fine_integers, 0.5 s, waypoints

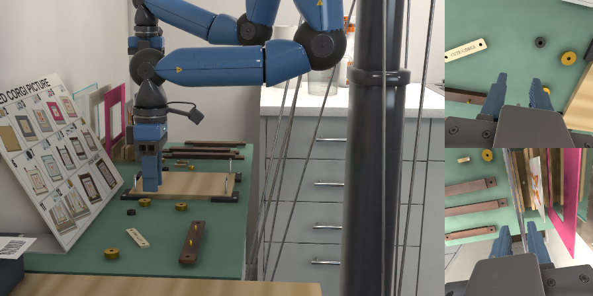R 459 -328 209, 1 0 -100, 100 0 1, 25. L 342 224 78, 0 0 -100, 0 -100 0, 35. Base. Camera 123 1350 418, 7 -97 -23, -100 -7 0
45851,-32815,20884,22129,22138,146,2487,34232,22401,7764,-31377,1,46,3494,0,0,0

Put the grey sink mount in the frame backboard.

45903,-32795,19137,22122,22138,106,0,39110,20026,4400,-31417,2,-6,3447,23,-37,-2
